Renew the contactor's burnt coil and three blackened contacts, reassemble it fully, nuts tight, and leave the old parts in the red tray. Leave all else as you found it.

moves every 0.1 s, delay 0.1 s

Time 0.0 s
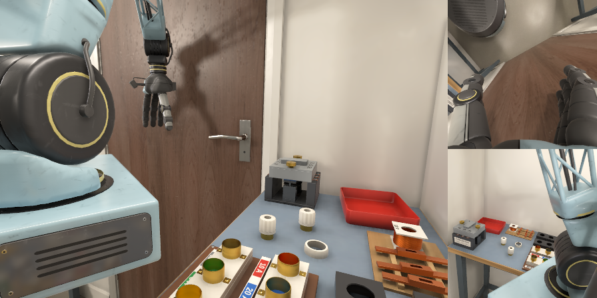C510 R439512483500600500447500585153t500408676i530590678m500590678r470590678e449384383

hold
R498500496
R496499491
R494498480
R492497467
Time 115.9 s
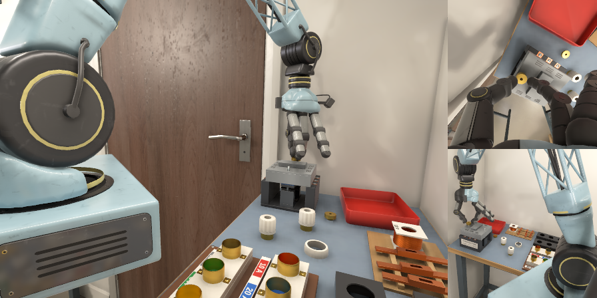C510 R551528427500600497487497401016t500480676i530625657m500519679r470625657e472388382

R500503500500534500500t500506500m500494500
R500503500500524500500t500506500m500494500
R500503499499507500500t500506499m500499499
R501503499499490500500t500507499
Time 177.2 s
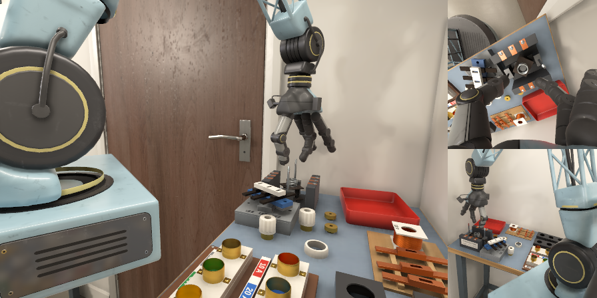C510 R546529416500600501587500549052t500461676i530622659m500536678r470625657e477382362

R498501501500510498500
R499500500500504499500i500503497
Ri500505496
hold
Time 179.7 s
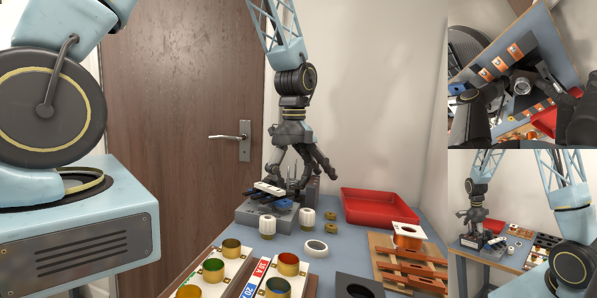C510 R545549416501600501591499541050t500462676i530625656m500535678r470625657e487389372

Rm500495500
Rt500505500m500495500
Rt500500501m500499499
Rt500502499i500498502m500494498r500498501
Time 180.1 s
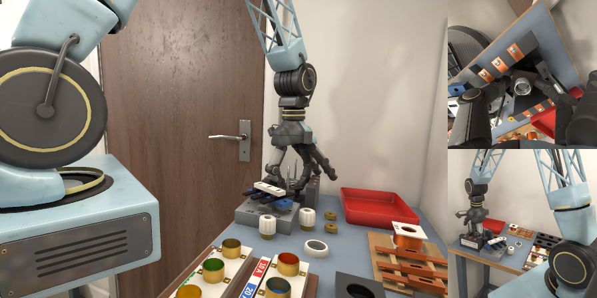C510 R545549416502600501591498540044t500466676i530625656m500533679r470625657e487389372

Rt500505498i500493506m500490497r500493506
Rt500507498m500489497r500493506
Ri500492506m500489498r500492506
Ri500492506r500492506
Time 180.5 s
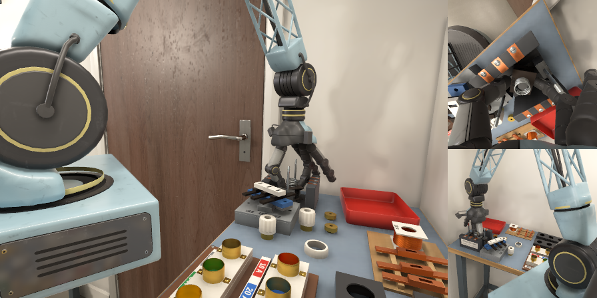C510 R545549416502600501591498540042t500466675i530617663m500531678r470616664e487389372

Ri500492506r500492506
Ri500492505r500492505
Ri500492505r500492505
Ri500492505r500492505
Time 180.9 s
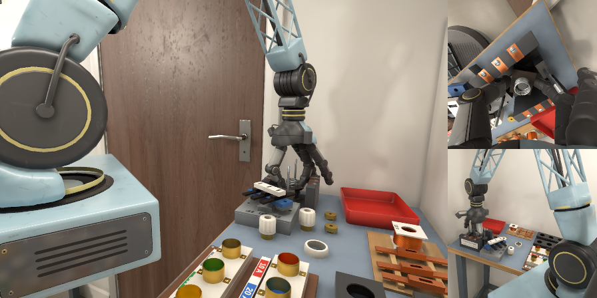C510 R545549416502600501592498540042t500466675i530607670m500531678r470606670e487389372

R500498500i500492505r500492505
R500497500i500492505r500492504
R500494500i500493503r500494503
R500492500r500495502
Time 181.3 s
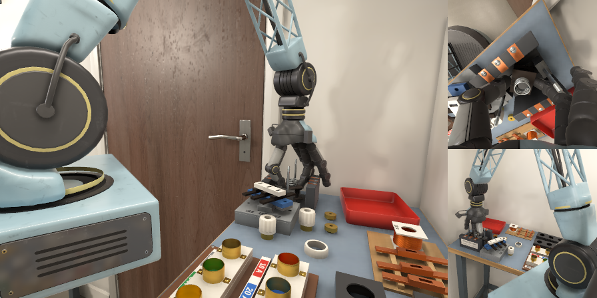C510 R545548417502600501592498540042t500466675i530598675m500531678r470598675e486389372

R500489499
R500486499i500498501r500497501
R500484500
R500484500
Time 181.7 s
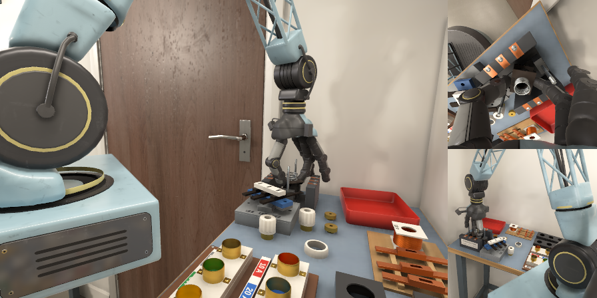C510 R545543416502600501592498540042t500466676i530596676m500531678r470595676e483387369

R500486500
R499486499
R500482499
R501479499500499500500
